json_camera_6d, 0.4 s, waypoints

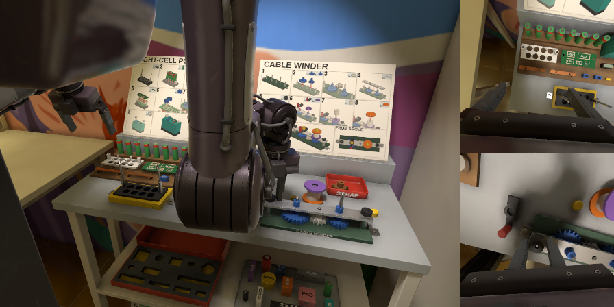R 100 106 698, -1 90 43, 99 -6 13, 32. L -383 -70 775, 6 70 71, 98 8 -17, 110. Base. Camera 457, 1 -90 -43
{"right": {"position": [0.100, 0.106, 0.698], "rotation": [-0.145, -0.424, 0.894, 0.989, -0.055, 0.135], "gripper": 0.032}, "left": {"position": [-0.383, -0.070, 0.775], "rotation": [0.176, -0.705, 0.687, 0.983, 0.085, -0.165], "gripper": 0.110}, "base": [0.000, 0.000, 0.000]}

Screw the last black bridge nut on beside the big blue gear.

{"right": {"position": [0.099, 0.106, 0.698], "rotation": [-0.887, -0.204, 0.414, 0.462, -0.378, 0.803], "gripper": 0.032}, "left": {"position": [-0.383, -0.070, 0.775], "rotation": [0.176, -0.705, 0.687, 0.983, 0.085, -0.165], "gripper": 0.110}, "base": [0.000, 0.000, 0.000]}
